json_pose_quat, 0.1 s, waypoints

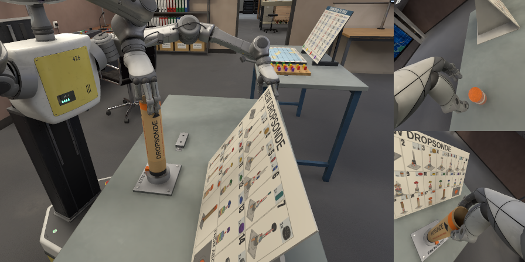R 543 -74 281, 0 0 -100, 72 -69 1, 50, tips 13 16 134, 26 82 135, 8 82 135, -11 47 60. L 777 454 135, 1 0 -100, -72 69 0, 62, tips 12 -12 133, 26 -90 135, 7 -90 136, -11 -43 71. Base. Camera 933 -574 566, -37 77 -52, 90 43 -1
{"right": {"position": [0.543, -0.074, 0.281], "rotation": [0.003, 0.919, 0.393, 0.001], "gripper": 0.050, "thumb": [0.013, 0.016, 0.134], "index": [0.026, 0.082, 0.135], "middle": [0.008, 0.082, 0.135], "ring": [-0.011, 0.047, 0.060]}, "left": {"position": [0.777, 0.454, 0.135], "rotation": [0.003, -0.393, 0.919, 0.000], "gripper": 0.062, "thumb": [0.012, -0.012, 0.133], "index": [0.026, -0.090, 0.135], "middle": [0.007, -0.090, 0.136], "ring": [-0.011, -0.043, 0.071]}, "base": [0.000, 0.000, 0.000]}

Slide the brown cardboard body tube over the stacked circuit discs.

{"right": {"position": [0.543, -0.074, 0.273], "rotation": [-0.002, 0.919, 0.393, 0.003], "gripper": 0.035, "thumb": [0.013, 0.051, 0.125], "index": [0.024, 0.065, 0.131], "middle": [0.007, 0.065, 0.131]}, "left": {"position": [0.777, 0.454, 0.134], "rotation": [0.001, -0.393, 0.920, -0.002], "gripper": 0.063, "middle": [0.006, -0.091, 0.135]}}
